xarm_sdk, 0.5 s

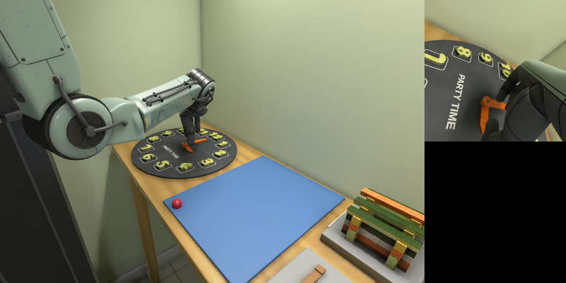R 101 485 911, -1 2 -100, -54 84 2, 20, tips 22 29 128, 23 84 130, 8 53 90, -13 48 80. Base. Camera 415 -185 1270, -28 85 -44, 95 32 0
arm.set_servo_cartesian([100.6, 485.4, 911.4, 178.7, 0.0, -147.3])
arm.set_gripper_position(150)
arm.move_thumb(22.3, 28.7, 128.5)
arm.move_index(22.7, 83.6, 130.3)
arm.move_middle(8.1, 52.6, 89.6)
arm.move_ring(-13.2, 48.4, 79.6)
base.move(0.0, 0.0, 0.0)

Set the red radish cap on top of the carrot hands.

arm.set_servo_cartesian([127.1, 402.0, 914.2, 178.7, 0.1, -182.0])
arm.set_gripper_position(153)
arm.move_thumb(22.3, 28.6, 128.5)
arm.move_index(23.2, 82.9, 130.8)
arm.move_middle(7.4, 52.9, 89.3)
arm.move_ring(-13.2, 48.3, 79.1)
